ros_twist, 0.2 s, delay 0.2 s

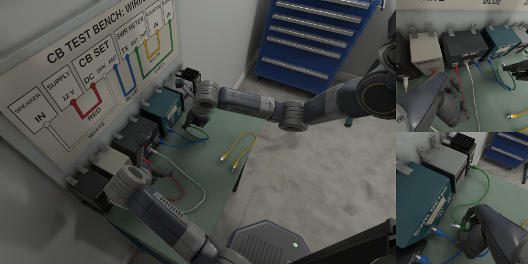R 568 -177 909, 33 46 -83, 5 -88 -47, 2, tips 18 34 106, 20 57 108, 7 45 63, -10 43 56, -22 41 51. L 523 32 950, -42 -58 -69, -88 8 47, 11, tips 17 -28 106, 18 -66 108, 6 -44 74, -10 -40 66, -22 -39 60. Base. Camera 270 278 1602, 29 -53 -80, -88 -47 -1

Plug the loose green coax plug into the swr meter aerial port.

right_twist: {linear: {x: 0.027, y: -0.007, z: -0.030}, angular: {x: 0.04, y: 0.01, z: -0.13}}
right_gripper: {position: 0.000}
right_thumb: {thumb_x: 0.000, thumb_y: 0.015, thumb_z: -0.011}
right_index: {index_x: 0.005, index_y: -0.010, index_z: -0.010}
right_middle: {middle_x: 0.000, middle_y: 0.000, middle_z: 0.000}
right_ring: {ring_x: 0.000, ring_y: 0.000, ring_z: 0.000}
right_little: {little_x: 0.000, little_y: 0.000, little_z: 0.000}
left_twist: {linear: {x: 0.000, y: 0.000, z: 0.000}, angular: {x: 0.00, y: 0.00, z: 0.00}}
left_gripper: {position: 0.011}
left_thumb: {thumb_x: 0.000, thumb_y: 0.000, thumb_z: 0.000}
left_index: {index_x: 0.000, index_y: 0.000, index_z: 0.000}
left_middle: {middle_x: 0.000, middle_y: 0.000, middle_z: 0.000}
left_ring: {ring_x: 0.000, ring_y: 0.000, ring_z: 0.000}
left_little: {little_x: 0.000, little_y: 0.000, little_z: 0.000}
cmd_vel: {linear: {x: 0.000, y: 0.000}, angular: {z: 0.00}}
